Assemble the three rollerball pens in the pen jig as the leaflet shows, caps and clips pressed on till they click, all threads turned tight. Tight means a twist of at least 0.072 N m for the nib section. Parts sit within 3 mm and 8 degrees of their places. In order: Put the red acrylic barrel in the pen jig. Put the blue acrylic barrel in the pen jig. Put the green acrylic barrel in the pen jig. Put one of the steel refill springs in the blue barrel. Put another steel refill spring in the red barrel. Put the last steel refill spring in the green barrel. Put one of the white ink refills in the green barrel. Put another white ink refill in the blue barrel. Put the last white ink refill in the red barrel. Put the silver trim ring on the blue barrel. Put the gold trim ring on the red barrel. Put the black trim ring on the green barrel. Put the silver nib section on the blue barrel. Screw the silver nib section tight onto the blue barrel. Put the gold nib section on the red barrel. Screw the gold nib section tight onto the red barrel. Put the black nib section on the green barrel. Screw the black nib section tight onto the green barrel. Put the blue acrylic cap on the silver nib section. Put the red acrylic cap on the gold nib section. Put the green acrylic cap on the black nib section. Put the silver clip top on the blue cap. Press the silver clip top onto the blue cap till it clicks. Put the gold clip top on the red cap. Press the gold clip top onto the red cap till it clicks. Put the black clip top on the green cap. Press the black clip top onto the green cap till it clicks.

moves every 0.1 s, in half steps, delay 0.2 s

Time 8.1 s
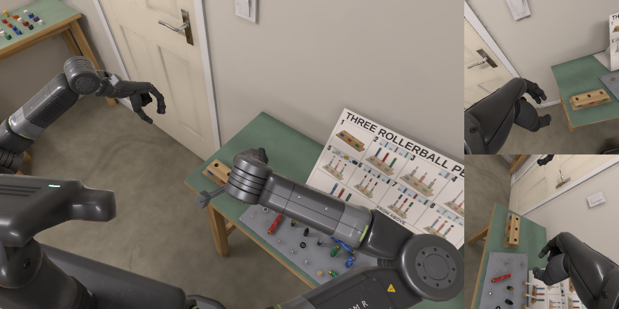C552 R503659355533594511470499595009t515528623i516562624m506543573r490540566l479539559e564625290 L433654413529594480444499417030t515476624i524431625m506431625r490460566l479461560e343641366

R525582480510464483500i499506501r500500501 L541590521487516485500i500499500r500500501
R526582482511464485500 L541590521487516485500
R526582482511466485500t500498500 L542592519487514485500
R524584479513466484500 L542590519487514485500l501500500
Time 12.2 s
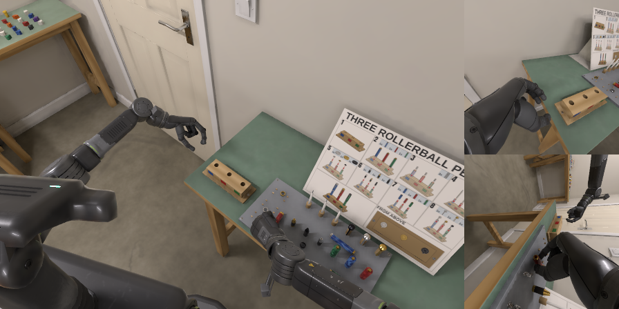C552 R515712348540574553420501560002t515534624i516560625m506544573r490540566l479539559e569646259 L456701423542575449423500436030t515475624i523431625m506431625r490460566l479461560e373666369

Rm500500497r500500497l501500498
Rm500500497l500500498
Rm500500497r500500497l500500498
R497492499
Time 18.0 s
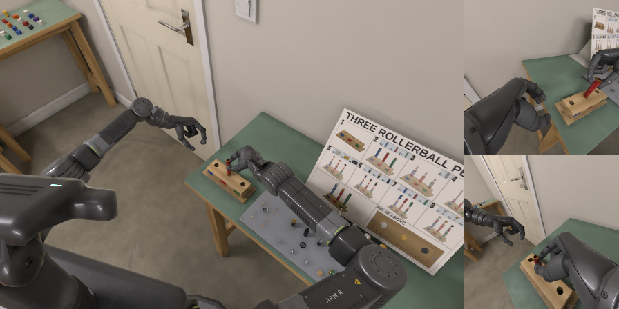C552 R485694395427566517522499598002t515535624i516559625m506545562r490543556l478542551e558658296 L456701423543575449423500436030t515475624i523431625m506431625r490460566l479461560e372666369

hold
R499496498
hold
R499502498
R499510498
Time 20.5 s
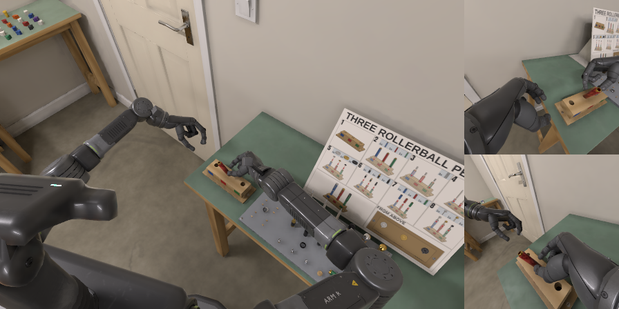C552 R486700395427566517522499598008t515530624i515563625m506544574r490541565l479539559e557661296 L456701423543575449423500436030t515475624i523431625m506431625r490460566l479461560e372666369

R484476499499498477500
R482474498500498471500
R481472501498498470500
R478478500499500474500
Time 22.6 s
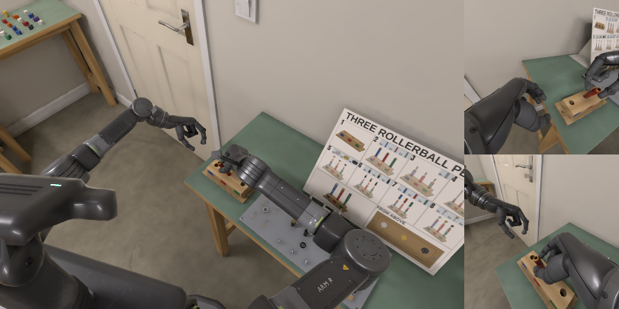C552 R479695395448584516520494598008t515530624i515563625m506544574r490541566l479539559e553658305 L456701423543575449423500436030t515475624i523431625m506431625r490460566l479461560e372666369

Rt500503500i501496500
Rt500501500i500499500
Rt500505498i501495498m500500499r500500499l500500499
Rt500509497i501491497m500500497r500500497l500500497
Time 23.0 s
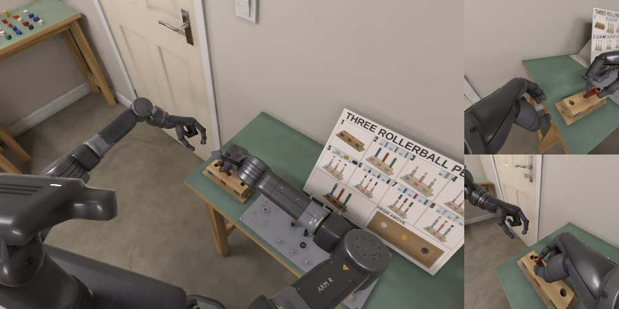C552 R479695395448584516520494598004t515532624i516560626m506544574r490541566l479539559e553658305 L456701423543575449423500436030t515475624i523431625m506431625r490460566l479461560e372666369

Rt501511496i502490496l501500497
Ri501490497m500500497r500500497
Rt501510497m500500497r500500497l501501498
Rm500500497l501500498
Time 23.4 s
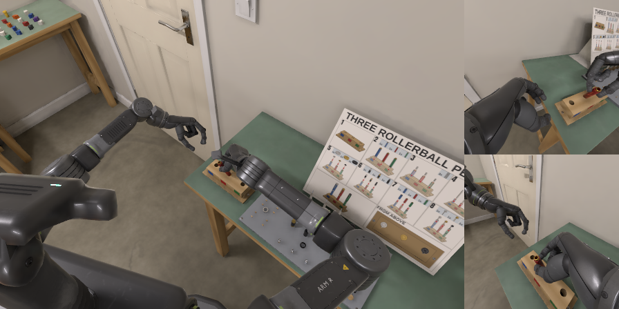C552 R479695395448584516520494598002t515533624i516559625m507544572r490541563l479539557e553658305 L456701423543575449423500436030t515475624i523431625m506431625r490460566l479461560e372666369

Rm500500497r500500497l500500498
Ri502490496m500500497r500500497l500500498
R501498497501500502500
R503496498500500507500m500500497r500501497l500501498
R508496497501500512500
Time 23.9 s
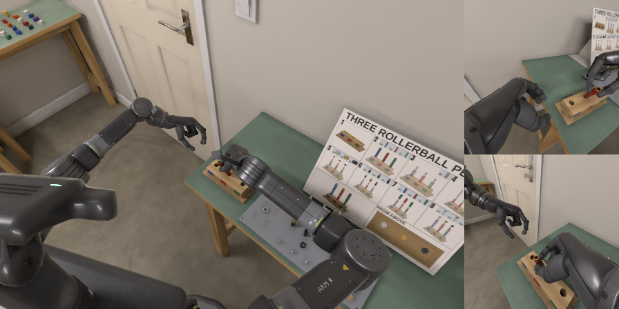C552 R479695395448584516520494598003t515533624i516558625m507544567r490541559l479539553e553658305 L456701423543575449423500436030t515475624i523431625m506431625r490460566l479461560e372666369

R511496498501500519500i501490497m500500497
R512498497501500523500t502510497r499501499l500501499
R515498497500500529500
R518498498502500530500e513500477
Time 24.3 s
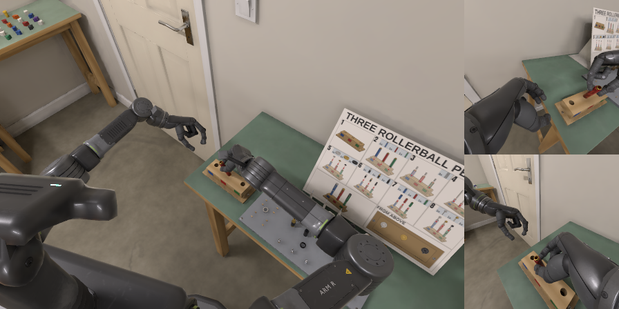C552 R480695395441579516520496598003t515533624i516559625m507544564r491541557l479540552e554658303 L456701423543575449423500436030t515475624i523431625m506431625r490460566l479461560e372666369

R518498498502500530500
R518498498500500529500
R515500497502500528500
R511500498502500521500
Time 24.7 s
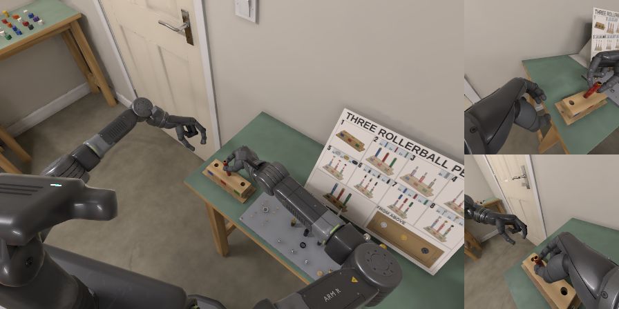C552 R483694395427566516521499598003t515533624i516558625m507544564r490542556l478541551e557659298 L456701423543575449423500436030t515475624i523431625m506431625r490460566l479461560e372666369

hold
R499496498499500503500
R499498498
hold
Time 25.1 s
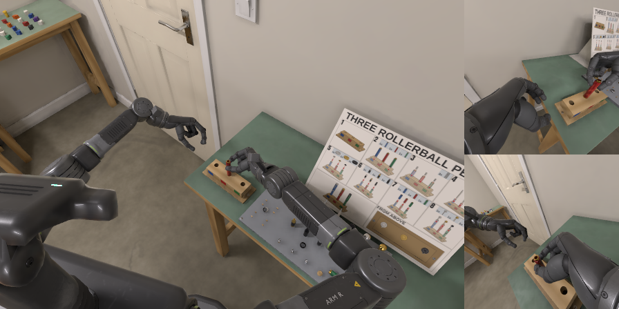C552 R485694395420557517521501598003t515533624i516558625m507544564r490542556l478541551e558660295 L456701423543575449423500436030t515475624i523431625m506431625r490460566l479461560e372666369

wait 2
R499498498502500499500
R497498499
R497500499501500497500
hold
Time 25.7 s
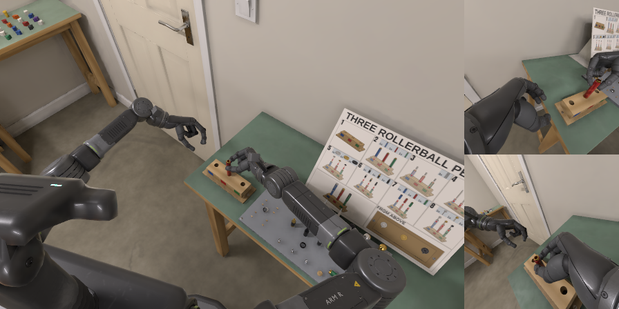C552 R485694395420557517521501598003t515533624i516558625m507544564r490542556l478541551e558660295 L456701423543575449423500436030t515475624i523431625m506431625r490460566l479461560e372666369

R499502498
R499504498
R498504497
R498504497
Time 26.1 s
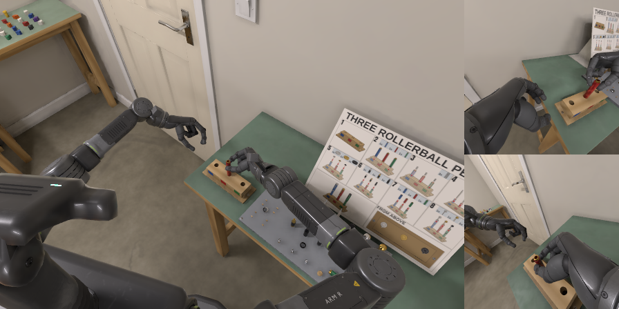C552 R485695395420558517521501598003t516533624i516558625m507544564r490542556l478541551e557660296 L456701423543575449423500436030t515475624i523431625m506431625r490460566l479461560e372666369

R499506498
R499506498
R499504498
hold
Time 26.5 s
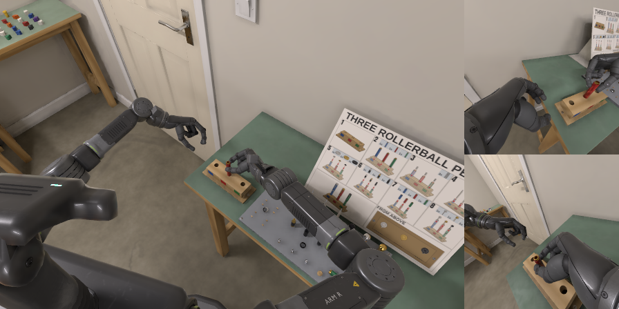C552 R484696395420558517521501598003t516533624i516558625m507544564r490542556l478541551e557660295 L456701423543575449423500436030t515475624i523431625m506431625r490460566l479461560e372666369

hold
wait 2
R499506498
R499514498
R499518498
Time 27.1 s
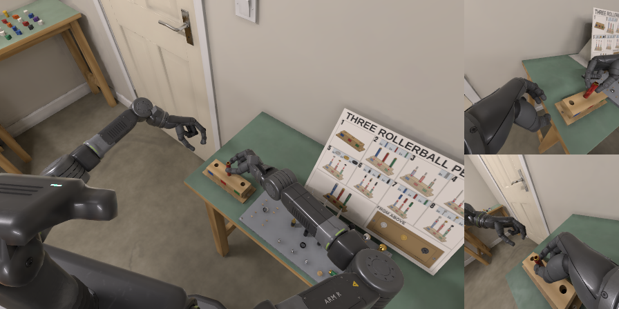C552 R485697395420558517521501598003t516533624i516558625m507544564r490542556l478541551e557661295 L456701423543575449423500436030t515475624i523431625m506431625r490460566l479461560e372666369

R499512498
R499506498
hold
hold
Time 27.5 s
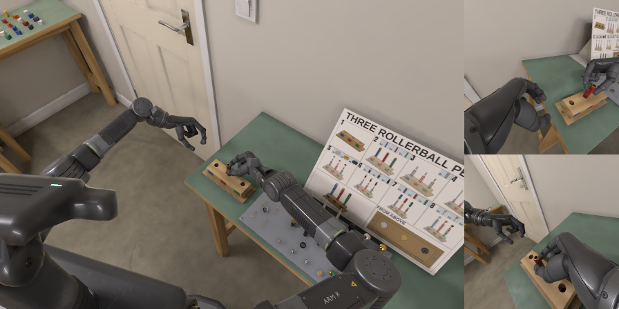C552 R485700395420558517521501598003t516533624i516558625m507544564r490542556l478541551e557662296 L456701423543575449423500436030t515475624i523431625m506431625r490460566l479461560e372666369

hold
R498498497500504500500t501505499i501495499
R498498497500506500500t499500500i500499500
R498498497500508500500t500499500i500501500
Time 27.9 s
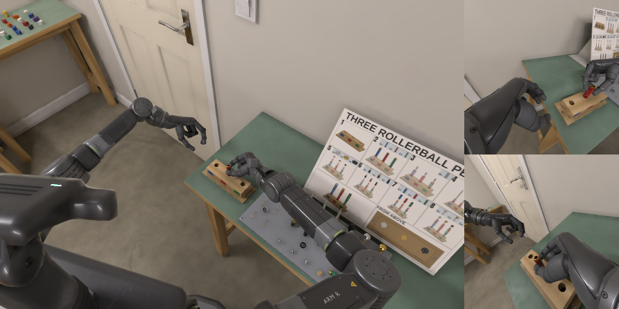C552 R485700395420558517521501598003t516533624i516558625m507544564r490542556l478541551e556662295 L456701423543575449423500436030t515475624i523431625m506431625r490460566l479461560e372666369

R501494497500506500500t500498500i500502500
R513488494500504500500t501498500
R526474492t500497500i499503500
R534450486499506496500t500498500i499504500m500500502r500499501l500499501
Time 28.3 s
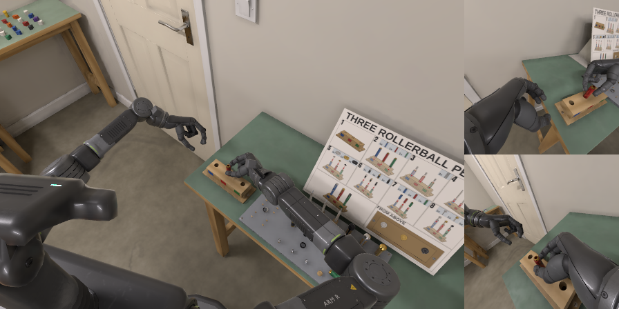C552 R485700395421558520525501597006t515531624i516560626m507544564r490542556l478541551e556664294 L456701423543575449423500436030t515475624i523431625m506431625r490460566l479461560e372666369

R537434477499508491500m500499505r500500503l501498503e525460473
R555444457497512485500t500499500i500503500m500499504r500499504l500498505e532458451
R575466436494516480500m499500507r500499507e536458429
R588488423493518478500l500500502e535462413
